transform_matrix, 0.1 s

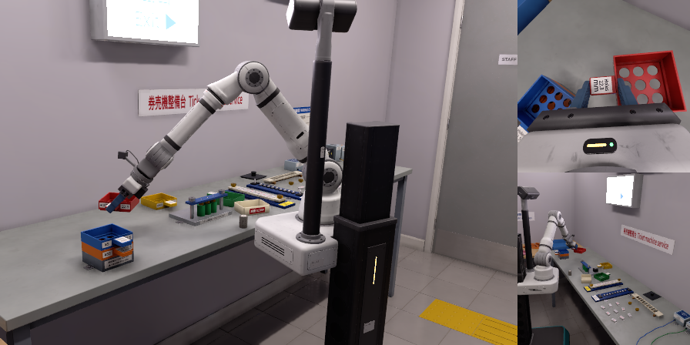R 328 625 127, 37 55 -75, 83 -56 0, 48. Base. Camera -1088 1024 576, 81 -54 -22, -55 -84 4
matrix: 0.415 0.829 0.375 0.328 0.620 -0.559 0.550 0.625 0.666 0.004 -0.746 0.127; gripper: 0.048
base: 0.000 0.000 0.000

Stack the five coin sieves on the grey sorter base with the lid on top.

matrix: 0.245 0.944 0.221 0.282 0.702 -0.330 0.631 0.628 0.669 0.001 -0.744 0.137; gripper: 0.036
base: 0.000 0.000 -0.001
